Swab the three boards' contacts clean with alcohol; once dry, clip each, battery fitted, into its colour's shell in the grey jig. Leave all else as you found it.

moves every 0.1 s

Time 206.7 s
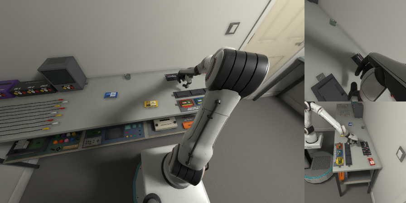C552 R563650413499600500451500587012t524543655i525591657m509561605r486558591l469556582e550541304

R496500560503486501500r500499502l501500502
R496499555503488501500
R496500550502489500500l501499501
R497501545502490500500
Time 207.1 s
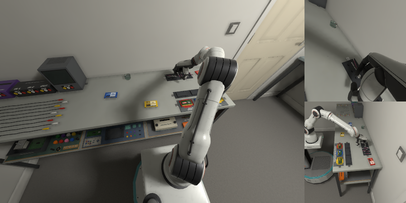C552 R561650437498600500435499576012t524543655i525591657m509561605r486557594l470556584e555557325

R497504542502491500500
R498507533502493500500
R499510517502496500500
R500509506
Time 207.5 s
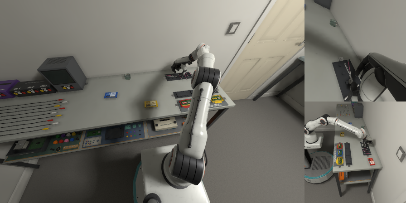C552 R560653454499600500426499567012t524543655i525591657m509561605r486557594l470556584e557574338

R500504501
hold
hold
hold
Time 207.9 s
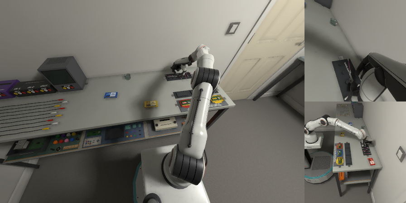C552 R560654454499600502426498567012t524543655i525591657m509561605r486557594l470555584e557575338

hold
R499506499
R499513499
R499514499
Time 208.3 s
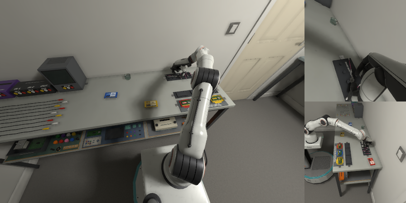C552 R560657454498600501426498567012t524543655i525591657m509561605r486557594l470555584e558575338

R500508499
R500503499
R500501499
hold
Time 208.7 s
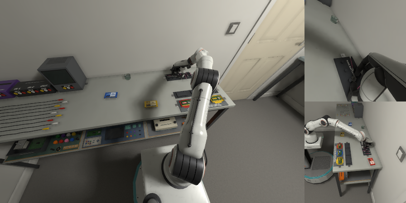C552 R560660454498600502426498567012t524543655i525591657m509561605r486557594l470555584e558576339

R499499499
hold
hold
hold
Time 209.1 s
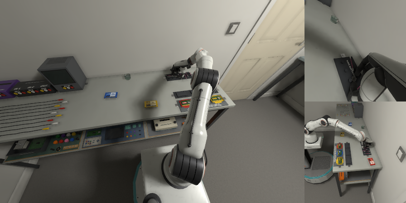C552 R560660454498600502426498567012t524543655i525591657m509561605r486557594l470555584e558576339

hold
hold
hold
hold
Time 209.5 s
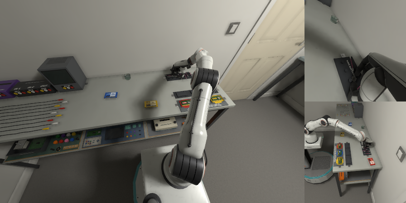C552 R560660454498600502426498567012t524543655i525591657m509561605r486557594l470555584e558576339

Rt500505500i500495500
hold
Ri500495500
Rt500502500i501495500
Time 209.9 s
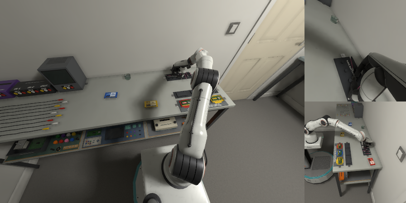C552 R560660454498600502426498567005t524547655i525587657m509561605r486557594l470555584e558576339

Rt500502500i501495500
Rt500503500i501494500
Rt500503500i500494500
R500499498t500500499i500498499
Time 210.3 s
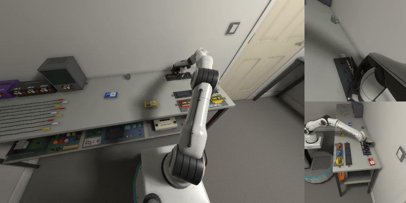C552 R560660454498600502426498567001t524549656i526581658m509561605r486557594l470555584e558576339

Rt501503497i501497497m500500498r500500498l500500498
Rt501505497i501496497m500500495r500500496l501500496
Rr500500496
Ri500495498m500500495r500500496l501501496
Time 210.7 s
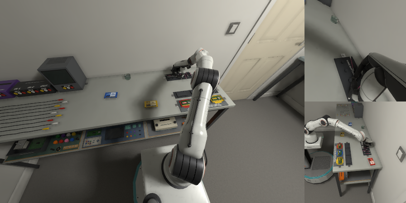C552 R560660454498600502426498567002t525548655i526581657m509562601r486557590l470556581e558575338

Rm500500496r500500496l501501496
Rm500500496r500500496
Rm500500496r500501496l500501497
R499496499m500500496r500501496l500501497
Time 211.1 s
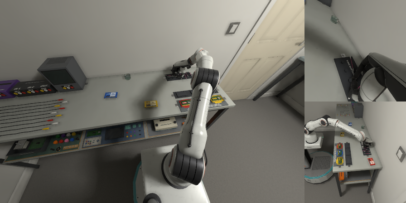C552 R560660454498600502426498567002t525548655i526581657m509562595r486557585l470557577e558575338

R499493499m500500496r499501496l500501497
R500487498t500505498m500501496r499501497l500501497
R500481496
R501477489500502500500m500502498r500502498l499501498
